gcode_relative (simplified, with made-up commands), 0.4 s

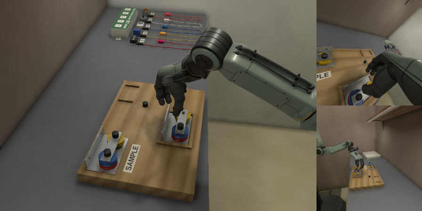R 532 -240 122, -2 0 -100, 51 -86 -1, 42, tips 19 25 148, 31 86 150, 8 86 150, -13 49 78. Base. Camera 543 410 633, 3 -78 -62, -100 -6 3

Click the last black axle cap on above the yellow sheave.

G91 G1 X56.2 Y-68.1 Z-3.2 A0.0 B0.0 C0.0 S42.4
